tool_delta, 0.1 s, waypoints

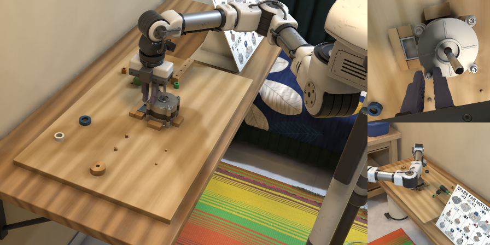R -22 801 1159, 1 100 1, 93 0 -36, 14. Base. Camera 898, 6 60 80, 100 -9 0

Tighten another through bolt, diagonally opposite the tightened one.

R500500501500500388500 B499500500
